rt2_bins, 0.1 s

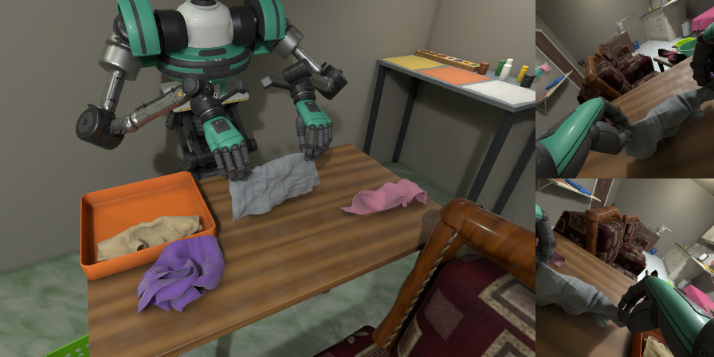R 541 -92 120, 19 15 -97, 98 0 19, 0, tips 15 42 123, 21 57 125, 4 57 125, -13 54 122, -27 55 109. L 537 91 119, 17 -16 -97, -98 0 -18, 0, tips 16 -44 122, 21 -59 124, 4 -59 125, -13 -56 122, -28 -57 109. Base. Camera 1140 -333 541, -73 38 -56, 46 89 1

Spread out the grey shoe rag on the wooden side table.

0 123 128 124 128 123 128 255 128 128 128 128 128 128 128 128 128 128 128 128 128 128 128 123 127 123 128 123 129 255 128 128 128 128 128 128 128 128 128 128 128 128 128 128 128 128 128 128
